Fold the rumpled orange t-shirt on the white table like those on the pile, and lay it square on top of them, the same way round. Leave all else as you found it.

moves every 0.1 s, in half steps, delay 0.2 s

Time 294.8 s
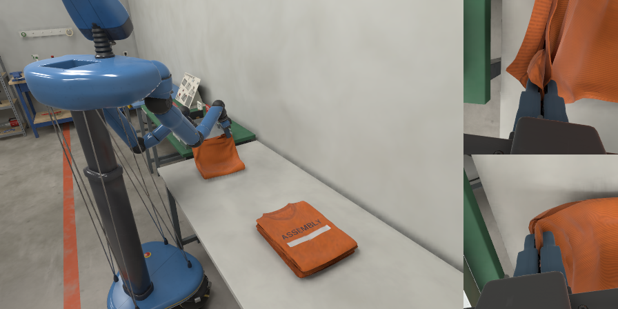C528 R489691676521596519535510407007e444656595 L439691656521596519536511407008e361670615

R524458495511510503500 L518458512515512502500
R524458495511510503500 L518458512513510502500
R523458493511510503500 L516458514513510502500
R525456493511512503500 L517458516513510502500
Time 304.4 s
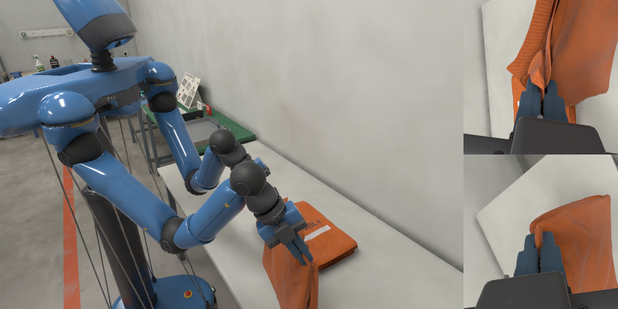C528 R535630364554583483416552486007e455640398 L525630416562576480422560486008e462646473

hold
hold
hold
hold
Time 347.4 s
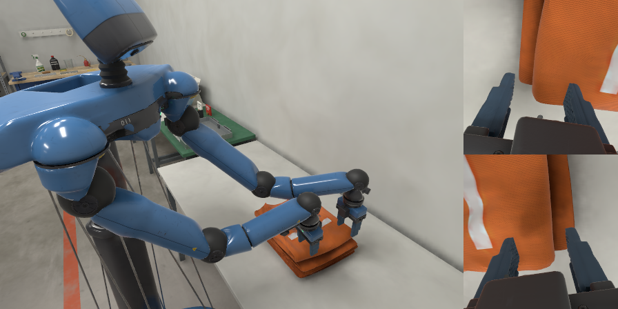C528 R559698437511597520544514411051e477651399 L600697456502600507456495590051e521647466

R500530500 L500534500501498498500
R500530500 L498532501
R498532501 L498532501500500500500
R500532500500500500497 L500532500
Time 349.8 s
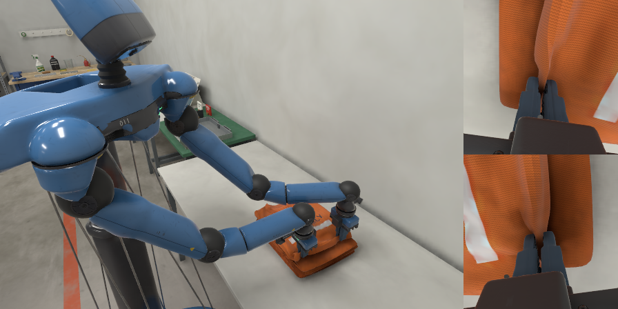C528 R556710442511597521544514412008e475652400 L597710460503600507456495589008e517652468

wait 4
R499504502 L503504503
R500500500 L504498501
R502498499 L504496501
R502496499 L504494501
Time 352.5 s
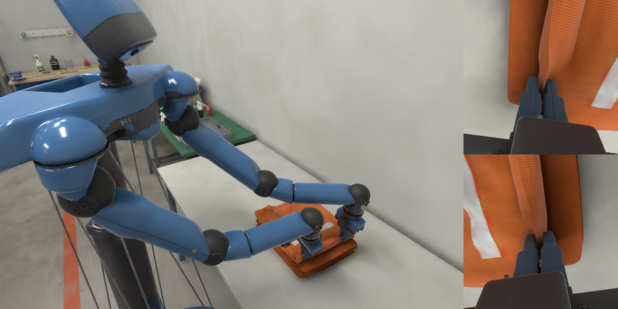C528 R558708438507595530543524413008e478651397 L599708457497599516456484588007e522645464

R501500496502502501500 L501500496502500501500
hold
hold
hold
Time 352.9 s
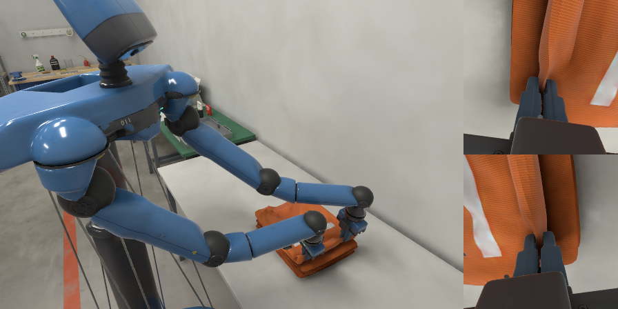C528 R559708437506594533542527414007e478651396 L600708456496598519456481588007e524642463

hold
hold
L501502498
hold
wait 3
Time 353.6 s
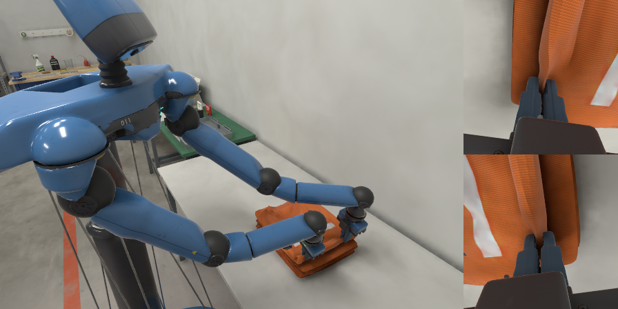C528 R559708437506594533542527413007e478651396 L600708456496598519456481588007e525642462

hold
R503502497500498500506 L501500498500500500506
R505504495500498500518 L503500495500502500519
R505504490 L504502493
R505504488500500500526 L504506491500500500522
R505504488 L505504488
R505506490500500500509 L507502488499500498509
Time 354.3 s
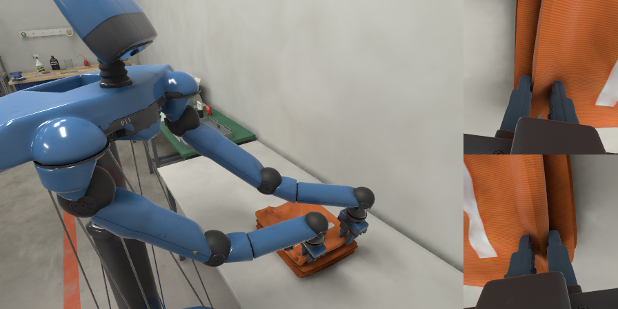C528 R560708436505594533543527414025e479650395 L600708455496598519457481588026e525641462

R505504490 L505502488
R504502491 L504502491500500500500
hold
hold
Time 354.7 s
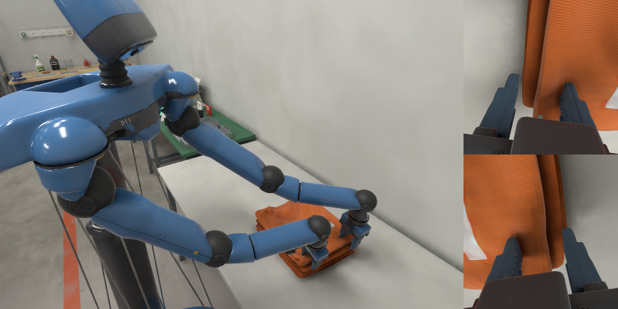C528 R561709433505594533543527414047e480650394 L602709452497598519457481588047e527638460

hold
R500496500 L500498500
R503484495 L503486495
R505472490 L505470488
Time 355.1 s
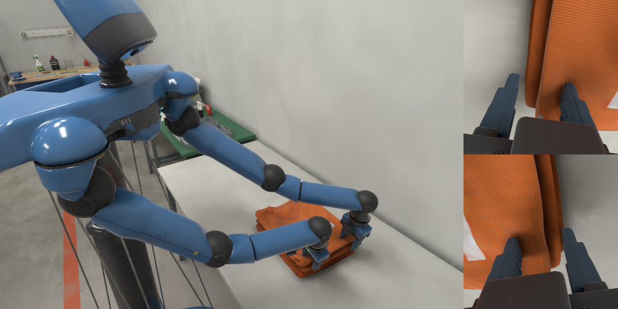C528 R561710433505594533543527414047e480650394 L602710452496598519457481588047e528637460

R505464490 L505462488499500498500
R502462493498500499503 L502462493497500497503
R501462496497500497500 L499464498495500497500
R497464497497500497505 L500464500495500497505
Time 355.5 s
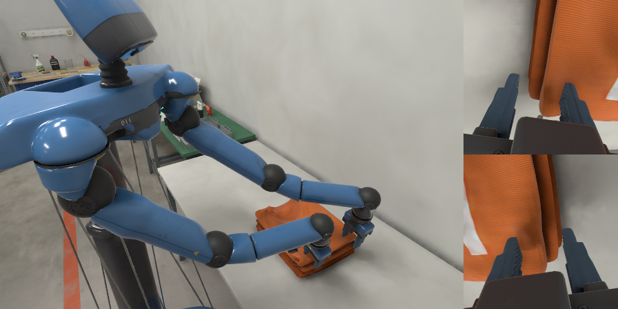C528 R562704431505594533543527414047e481649393 L603704450497598519457482588047e528637459

R495464497495500497500 L502462499495500495500
R495466497495500497503 L500464500495498495500
R493474498497500497500 L495474510495494495500
R489482499499500496504 L490480524496486495507
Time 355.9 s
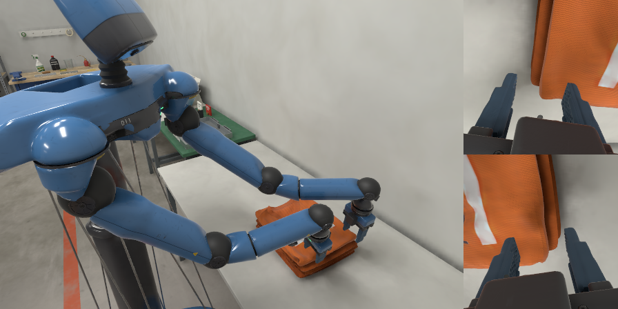C528 R562696430508595530543524413052e480650393 L603696450500599515456486589052e526640460

R483482499500498494500 L484480540494478493500
R481476499500498494505 L479476550493472491505
R477476498498498494500 L474474553493468491500
R477474500498498492505 L474474555491468490505
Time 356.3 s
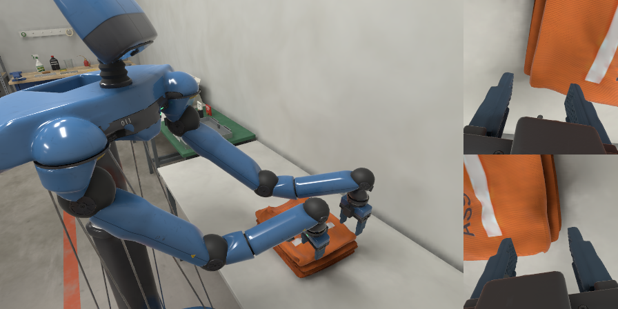C528 R559691429511595529545521413059e477653393 L601691454503599511447492584059e522646464

R477478498498498492500 L474478555491468490500
R477478498498498492505 L472480556493468491504
R475480499498498494500 L470480556493470491500
R475480499500498494504 L471482558493470490505
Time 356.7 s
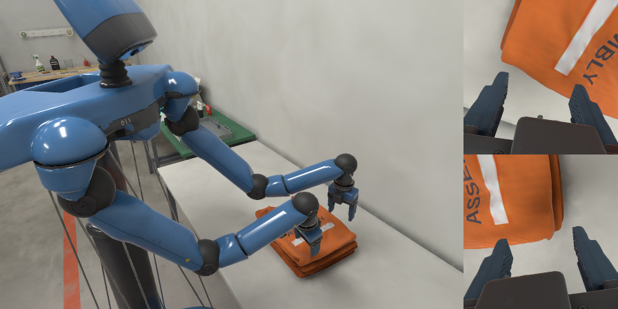C528 R554686429516595528547517413069e472657393 L596685467509599506428502569069e516653472

R475480499500498494500 L469484559493468490500
R475482499498496492504 L467486559493468490504
R475482499498496492500 L465488560492470488500
R473484499500496494504 L466490562492470486504
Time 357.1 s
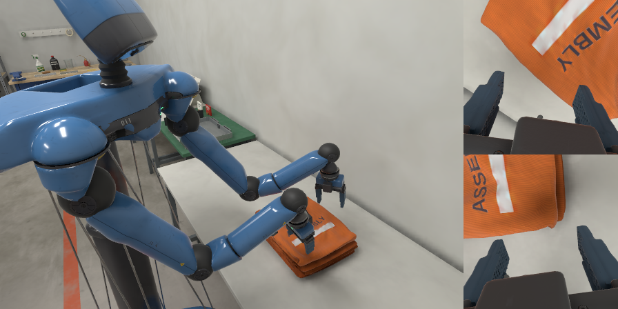C528 R549681429521594527549514414078e467661393 L589681480516599503414512549078e509659478

R473484501500496494500 L462490563492470486500
R471486500498496492505 L459490562492470488504
R471486500498496492500 L457490562492470488500
R471486500500494492504 L456490563494470487504
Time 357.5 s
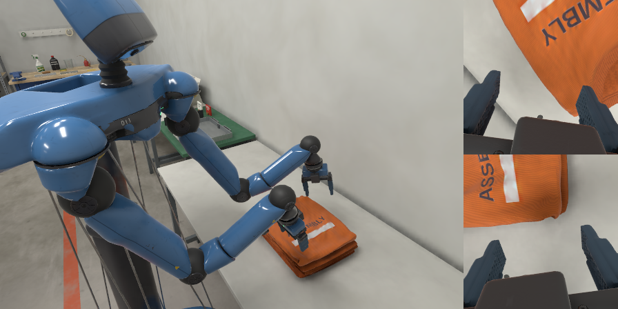C528 R543678429525593527552511415086e463664392 L582679493526597501407524527086e500665484

R473486499500494492500 L456492565494470487500
R471488500498496494500 L456492565492470488500
R471486502500494494500 L455492567490472486500
R470486503502492491500 L453494570490476486500
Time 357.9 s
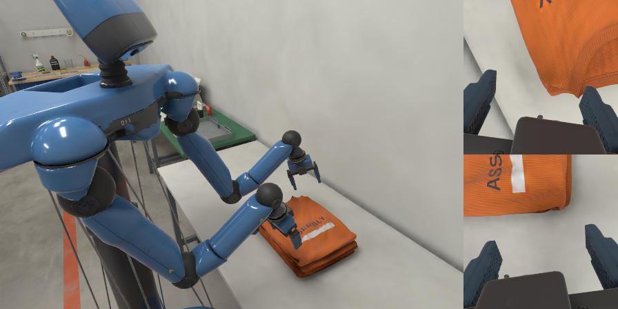C528 R537675429530591527556506417094e457667392 L572677507535594503406535503094e490670489

R470486503502492491500 L453494568490476488500
R470488503500494494500 L450492566490476488500
R471488502500494494500 L450494566492476488500
R471488502502492493500 L452496566492476488500
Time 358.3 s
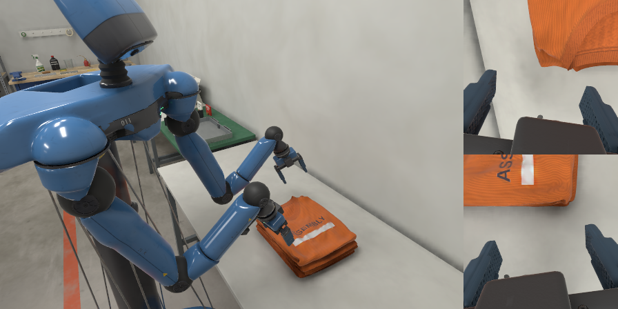C528 R530672429535589530560503420094e452670391 L562675523544590504412543482094e481673492

R478490502502494493500 L463496552493482490500
R484494502501496496500 L473496537494488493500
L487498520
R498500501 L498500507500498500500
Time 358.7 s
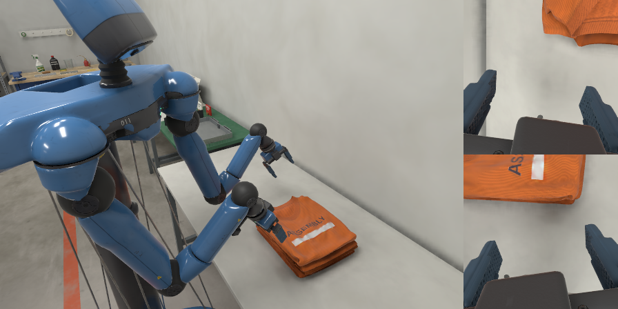C528 R524669430538587532564500423094e447672389 L552674536551586505421549465094e474674494

L500500500
hold
hold
hold
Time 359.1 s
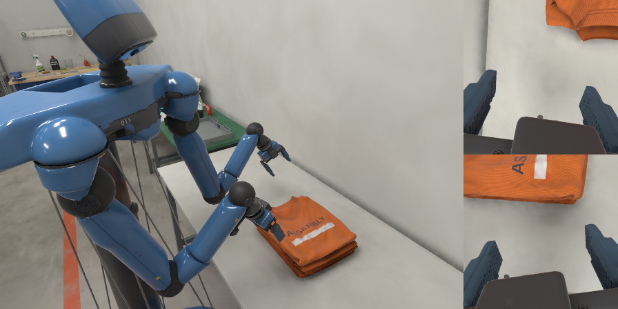C528 R523669430538587532565500424094e446672389 L550674539552585506422550462094e473674495

R500498500
R500498500
hold
hold
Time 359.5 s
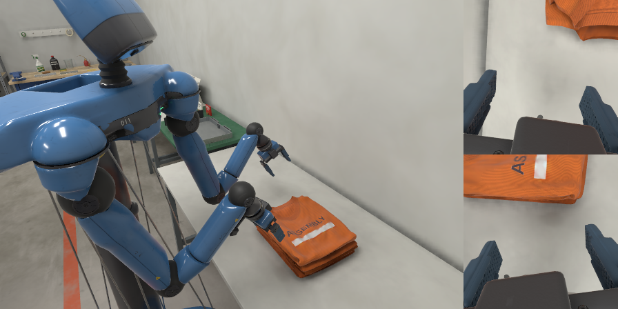C528 R523669430538587532565500424094e446672389 L550674539552585506422550462094e473674495

hold
hold
hold
hold
